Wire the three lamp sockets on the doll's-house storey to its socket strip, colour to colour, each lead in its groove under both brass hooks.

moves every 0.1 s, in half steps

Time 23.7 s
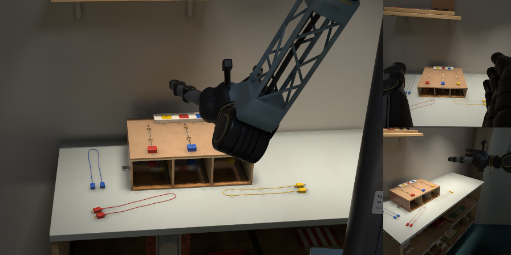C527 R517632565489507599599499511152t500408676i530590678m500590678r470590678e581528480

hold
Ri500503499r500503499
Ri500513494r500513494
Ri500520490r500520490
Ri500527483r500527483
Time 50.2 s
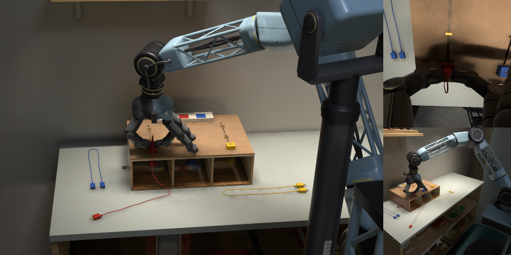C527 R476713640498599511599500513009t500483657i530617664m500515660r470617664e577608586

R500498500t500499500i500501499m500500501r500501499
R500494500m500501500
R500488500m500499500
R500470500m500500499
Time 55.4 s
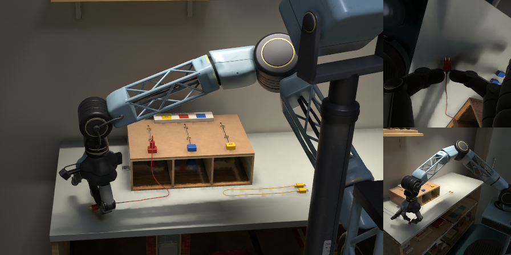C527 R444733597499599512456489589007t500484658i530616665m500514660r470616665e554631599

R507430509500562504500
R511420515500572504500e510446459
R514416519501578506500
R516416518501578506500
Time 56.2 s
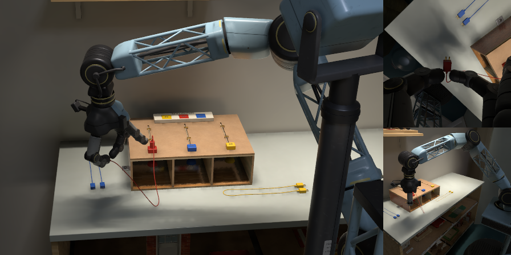C527 R451703607505599512559487580007t500484658i530612667m500514660r470612667e560612584

R543478554504578504500i500501499r500501499
R550492565504578504500
R556500569506578505500e519482486
R553500573508576505500e515484485
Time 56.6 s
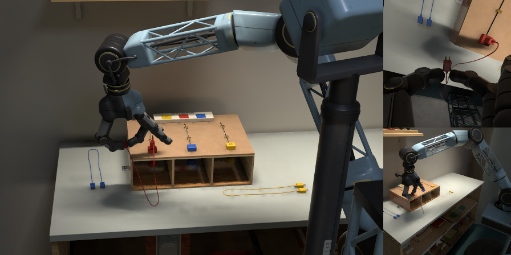C527 R461701620508599512593488536007t500484658i530610669m500514660r470610669e564608581

R537498582514558503500
R519498596520536500500
R503504599524516496500
R495510592525502494500
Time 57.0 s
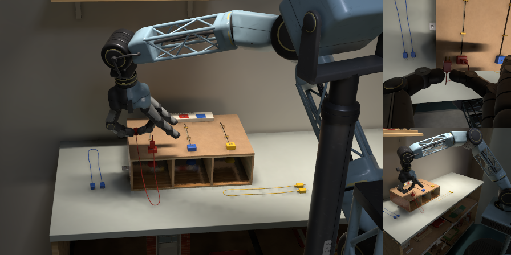C527 R465701639512597523598486511007t500484658i530609669m500514660r470609669e563609581

R499526576525496494500
R506542563522494496500
R515548552520494496500
R524546542516496496500
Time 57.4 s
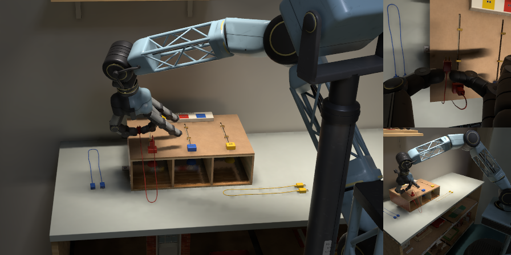C527 R467709652514592536598481511007t500484658i530609669m500514660r470609669e559612583

R539534530510496497500
R552518519
R556504521502494500500
R543502530502488500500t500502499i500505496m500497499r500505496
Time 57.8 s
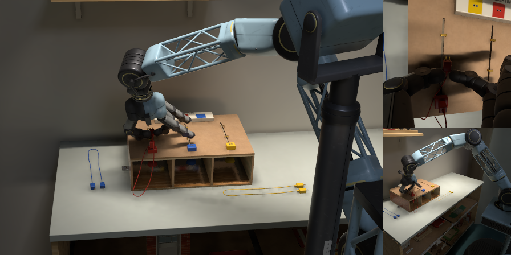C527 R477712657513591540597480514007t500484658i530609669m500514660r470609669e565610583

R524502542500482500500i500506495r500506495
R508502547500478500500
R501502532i500507495r500507495
R499500512500494502500
